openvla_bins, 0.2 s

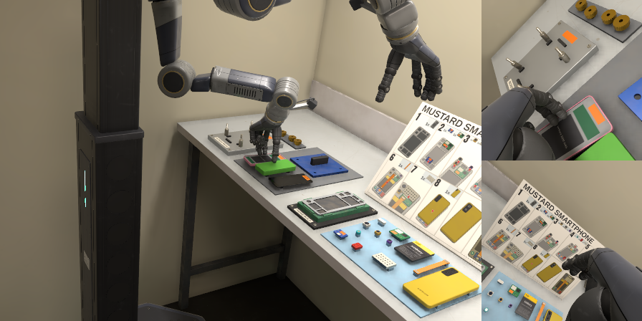R 328 -135 1082, -10 90 42, 85 -14 51, 96, tips 15 -12 123, 21 106 124, 4 106 125, -13 107 122, -28 104 102. L 83 -18 1591, -4 95 30, 40 29 -87, 63, tips 15 -8 124, 24 -86 125, 6 -85 125, -10 -40 66, -21 -39 60. Base. Camera 679, 10 -90 -42

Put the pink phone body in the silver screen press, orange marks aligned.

128 128 128 128 128 128 255 128 128 128 128 128 128 128 128 128 128 128 128 128 128 128 125 126 132 128 128 128 169 128 128 128 128 128 128 128 128 128 128 128 128 128 128 128 128 128 128
